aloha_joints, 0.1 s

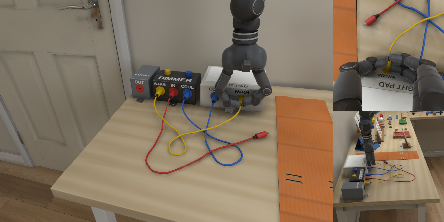R joints 104 18 -126 78 -66 21 41, 891 -137 796, -5 -5 -100, -31 95 -3, 4, tips 0 -14 158, 15 11 160, -15 13 161. Torso joints 613. Camera 269 -295 1191, 70 46 -55, 51 -86 -7
[1.819, 0.307, -2.201, 1.357, -1.148, 0.359, 0.724, 0.02, 0.000, -0.014, 0.158, 0.015, 0.011, 0.160, -0.015, 0.013, 0.161, 0.613]

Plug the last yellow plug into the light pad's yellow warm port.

[1.819, 0.305, -2.202, 1.352, -1.149, 0.362, 0.720, 0.12, 0.000, -0.023, 0.159, 0.015, 0.021, 0.160, -0.015, 0.022, 0.160, 0.613]
